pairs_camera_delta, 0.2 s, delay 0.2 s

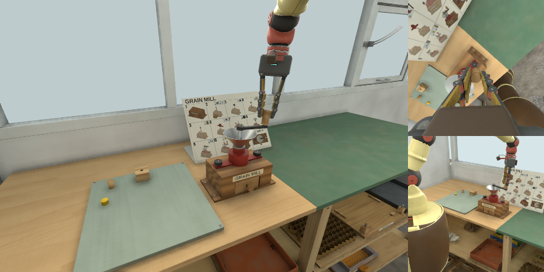R 217 -84 656, -6 94 33, 90 20 -39, 25. Base. Camera 428, -2 -92 -38

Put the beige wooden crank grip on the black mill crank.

position x=+0 y=+2 z=+0 rotation rx=-0.1 ry=+0.0 rz=+0.0 grip=+40
